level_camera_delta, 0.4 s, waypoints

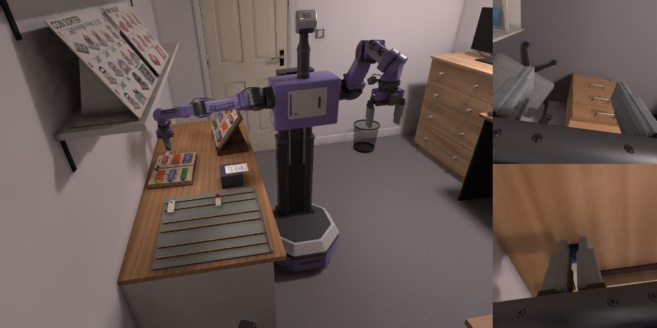R -552 842 1706, 0 100 -1, 100 0 7, 12. L 461 473 1043, 0 100 0, 99 0 13, 94. Base. Camera 884, -4 51 86, 100 8 0

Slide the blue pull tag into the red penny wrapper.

R502497472500500500497 L500500500 B500500500
